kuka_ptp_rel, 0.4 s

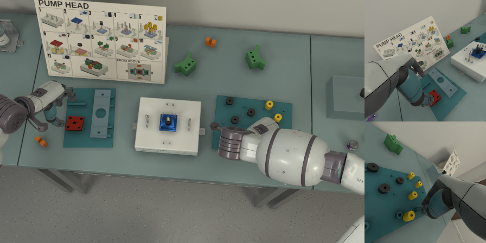R joints 154 40 -122 123 72 -103 118, 662 -232 59, -10 -26 -96, 70 -71 11, 0, tips 21 44 154, 25 66 156, 9 54 83. L joints -14 99 61 110 100 -60 18, 683 413 160, -5 -20 -98, -97 24 0, 43, tips 21 -15 153, 21 -101 154, 8 -55 93. Torso joints 292. Base. Camera 250 21 1437, 32 2 -95, 8 -100 1

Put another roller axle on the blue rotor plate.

R: PTP_REL {A1 1.90, A2 -2.69, A3 2.19, A4 0.73, A5 4.58, A6 -1.97, A7 1.85}
R: SET_thumb({thumb_x 0.1, thumb_y 0.8, thumb_z -0.9})
R: SET_middle({middle_x 0.0, middle_y 1.2, middle_z -0.9})
L: PTP_REL {A1 -0.18, A2 -0.01, A3 -0.12, A4 -0.08, A5 0.01, A6 0.19, A7 -0.13}
L: GRIP(43.1)
SET_torso({t1 1.4})
